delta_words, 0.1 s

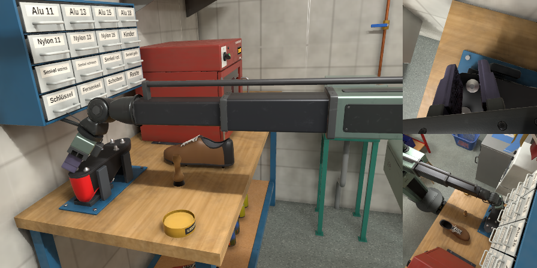R -385 343 783, -61 79 -6, -13 -2 99, 23. Base. Camera 474, -2 34 94, 100 6 0

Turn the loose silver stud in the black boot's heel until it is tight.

R right 0 tipaway 0 close 23
